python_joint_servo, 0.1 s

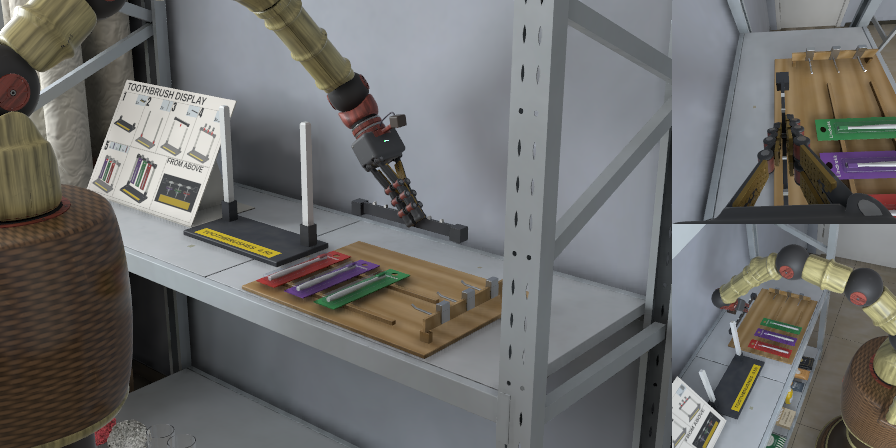R joints -8 51 22 63 -51 53 -59, 785 -69 112, 14 -60 -79, -98 -21 0, 5. Torso joints 255. Base. Camera -355 -1475 707, 53 78 -32, 82 -57 -2
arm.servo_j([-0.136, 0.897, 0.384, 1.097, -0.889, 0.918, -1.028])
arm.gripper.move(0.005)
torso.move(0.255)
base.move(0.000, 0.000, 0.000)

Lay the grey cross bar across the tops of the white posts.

arm.servo_j([-0.170, 0.822, 0.366, 1.136, -0.843, 0.979, -1.063])
arm.gripper.move(0.000)
